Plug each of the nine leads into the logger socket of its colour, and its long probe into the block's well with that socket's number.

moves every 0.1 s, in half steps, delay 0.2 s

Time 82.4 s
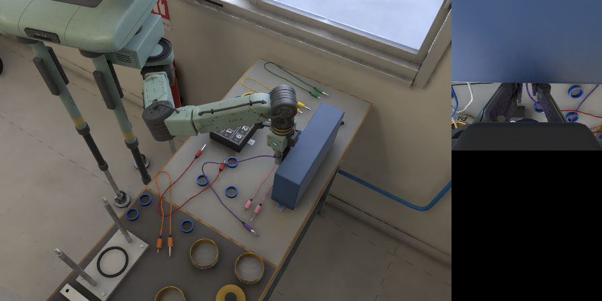C555 R536746409506600497447500415012e448714421

hold
hold
R498498501
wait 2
R498498501501500502510
R498498501501500502509
hold
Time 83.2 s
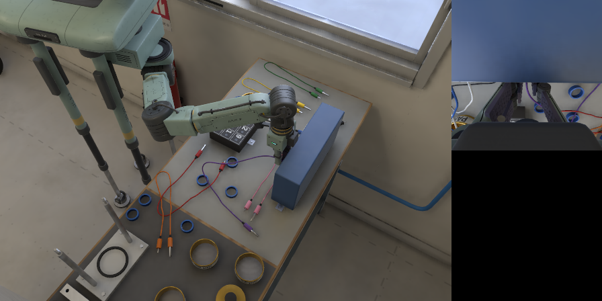C555 R536746409506600497447500416014e447714421

hold
R500488500
R500464500e503476510
R485446492499502498500
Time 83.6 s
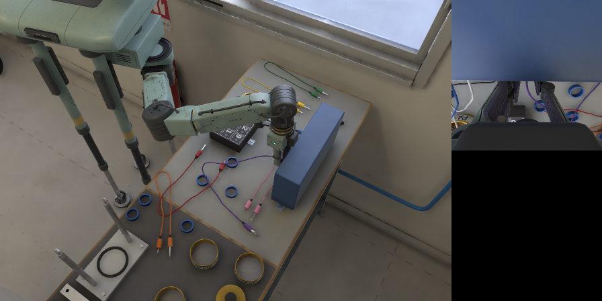C555 R536745409505600497446500416022e447714421

R458444473497506497500
R439458453499508496500
R433476439500510494500e442494494
R434492432500510494500e444500493
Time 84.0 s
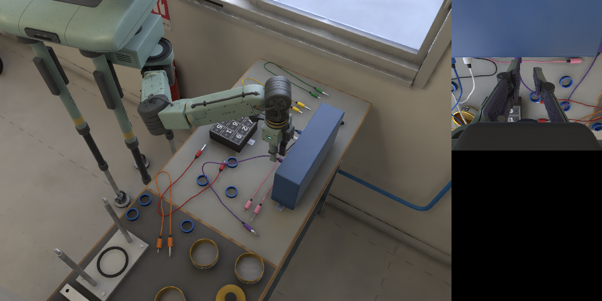C555 R530735405507600496444501417022e445709423

R436498428499510496500e448506494
R444506425499510496500e459512495
R451516421499510496500e469516495
R460526416499510496500e481518493
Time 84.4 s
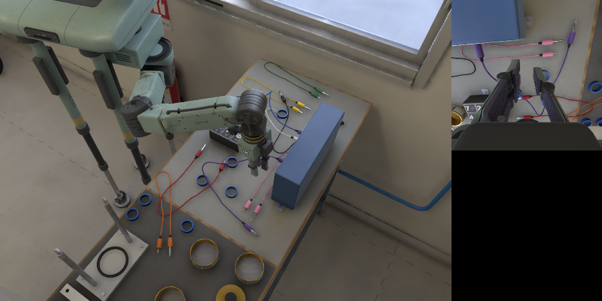C555 R516733390511599495438503422022e433709421

R471532414499508496500e494522492
R482542421498508494500e502524490
R487558429499510493500e498534488
R491564450499508496500e489538491
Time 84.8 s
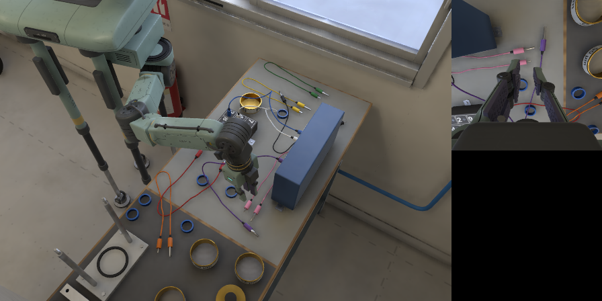C555 R508740370515599494433506426022e429714419

R496566477499506498500e487534490
R500550497
R501522502499500498500
hold
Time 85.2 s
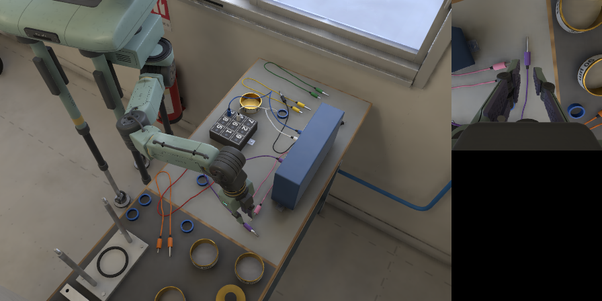C555 R506753363517598493429507430022e427721417

hold
hold
R499526498498500501500
R496548495498498501500
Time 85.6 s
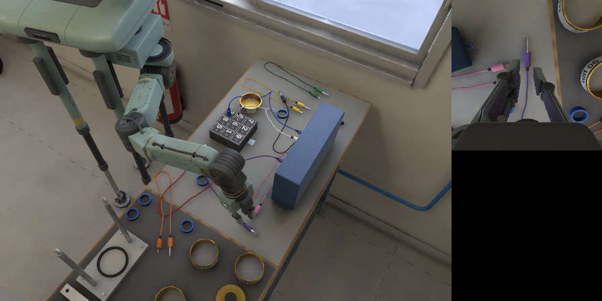C555 R506753363517598493430507429022e426722417

R499554496
R500542500
R501526502
R500512500
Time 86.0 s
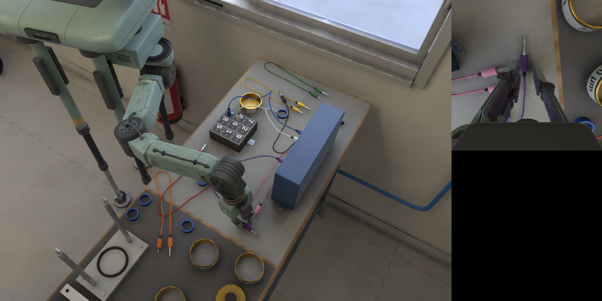C555 R506763363517598492430506429022e424726416

R500504500
R500502500500500500479
Re498492501
hold
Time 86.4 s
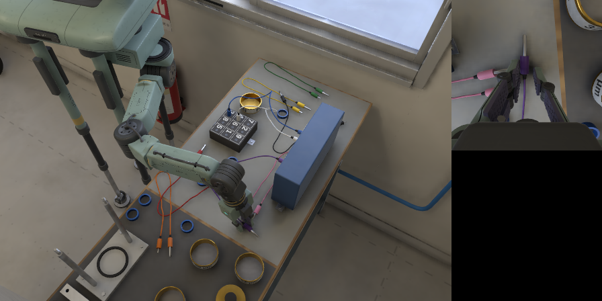C555 R506765363517598492430506429021e424729416

hold
hold
hold
hold
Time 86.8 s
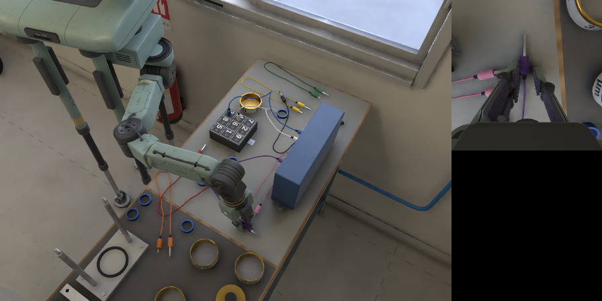C555 R506765363517598492430506429022e423727416

hold
hold
R500502500
hold
